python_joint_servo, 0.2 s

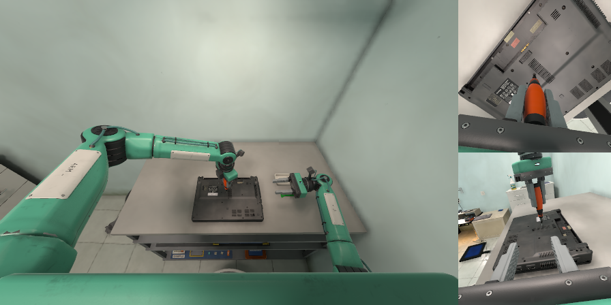R joints 10 18 6 79 -81 99 -90, 526 -229 118, -1 99 -12, 100 1 0, 50. L joints 80 17 -106 93 79 -72 -158, 544 11 126, 0 0 -100, -84 -55 0, 26. Torso joints 767. Base. Head 0 46. Camera 136 -1 759, 69 0 -72, 0 -100 0
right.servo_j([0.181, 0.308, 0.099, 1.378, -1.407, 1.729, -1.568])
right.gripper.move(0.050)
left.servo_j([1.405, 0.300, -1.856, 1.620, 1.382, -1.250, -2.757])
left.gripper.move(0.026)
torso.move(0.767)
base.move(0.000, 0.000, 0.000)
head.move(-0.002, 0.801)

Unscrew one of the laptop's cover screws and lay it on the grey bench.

right.servo_j([0.182, 0.307, 0.099, 1.376, -1.408, 1.729, -1.569])
left.servo_j([1.390, 0.299, -1.851, 1.610, 1.372, -1.251, -2.684])
left.gripper.move(0.000)
